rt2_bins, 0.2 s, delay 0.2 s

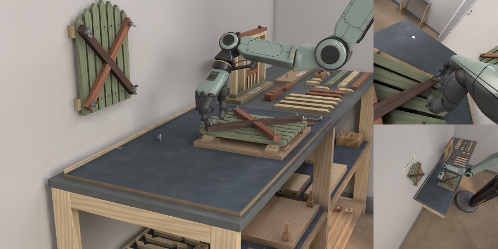R 619 114 89, 0 0 -100, 24 97 0, 39, tips 19 16 140, 20 96 142, 8 52 89, -13 48 80. Base. Camera -32 1626 580, 43 -86 -29, -90 -44 -2

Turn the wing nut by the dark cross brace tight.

0 124 117 128 128 128 142 166 128 128 128 128 128 128 128 128 128 128 128 128 128 128 128
